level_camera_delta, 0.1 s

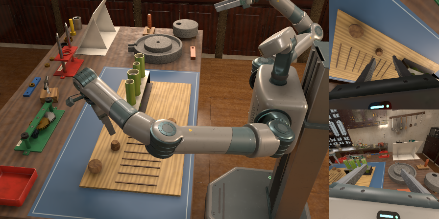R 273 640 1686, -95 31 0, 8 25 97, 128. L -228 868 1012, 17 97 20, -50 -9 86, 64. Base. Camera 996, 0 61 79, 100 0 0

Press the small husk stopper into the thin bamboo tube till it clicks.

R500500500500500500500 L506513484506476479500 B500500500
